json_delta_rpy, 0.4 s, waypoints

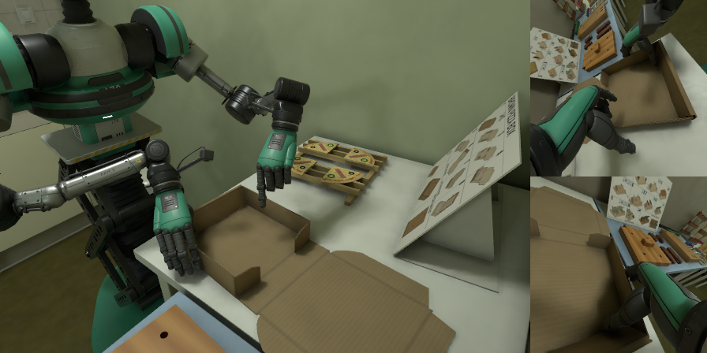R 470 -62 820, 18 9 -98, 81 -58 10, 96, tips 15 -9 124, 21 105 124, 4 106 125, -13 107 121, -28 104 102. L 527 135 904, -3 10 -99, -30 95 10, 64, tips 15 7 124, 15 -102 125, 6 -44 74, -10 -40 66, -21 -39 59. Base. Camera 968 -350 1317, -60 62 -50, 74 67 -4

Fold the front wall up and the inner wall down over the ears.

{"right": {"position": {"x": -0.5, "y": -1.1, "z": -5.8}, "rotation": {"roll": -0.8, "pitch": -0.6, "yaw": 0.0}, "thumb": {"thumb_x": -0.9, "thumb_y": 1.3, "thumb_z": -0.5}, "index": {"index_x": 0.6, "index_y": -0.5, "index_z": 0.1}, "middle": {"middle_x": 0.1, "middle_y": 0.3, "middle_z": -0.8}, "ring": {"ring_x": 0.1, "ring_y": -0.6, "ring_z": 0.0}, "little": {"little_x": 0.1, "little_y": 0.0, "little_z": 0.0}}, "left": {"position": {"x": 0.7, "y": 0.0, "z": -0.6}, "grip": 0.73, "thumb": {"thumb_x": 0.0, "thumb_y": 5.5, "thumb_z": -1.3}, "index": {"index_x": 0.0, "index_y": -4.3, "index_z": -1.6}, "middle": {"middle_x": 0.0, "middle_y": 0.0, "middle_z": -0.1}, "ring": {"ring_x": -0.1, "ring_y": -0.2, "ring_z": -0.3}, "little": {"little_x": 0.3, "little_y": -0.1, "little_z": -0.1}}, "base": {"forward": 0.1, "left": -0.1, "turn_left": 0.0}}
